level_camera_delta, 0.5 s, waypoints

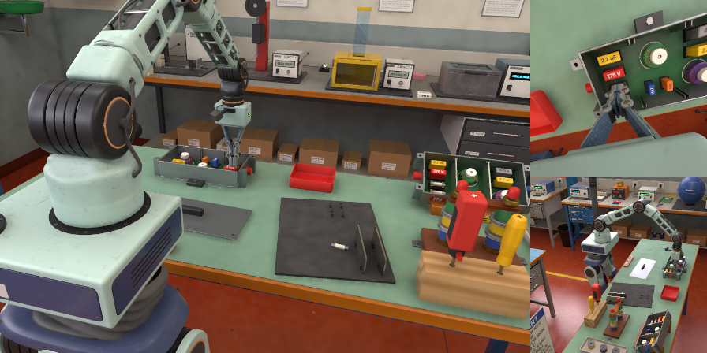R -83 506 1113, 0 100 0, -97 0 25, 0. Base. Camera 555, 1 45 89, 100 -3 0

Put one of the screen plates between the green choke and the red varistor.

R530440460500500500520 B501501500
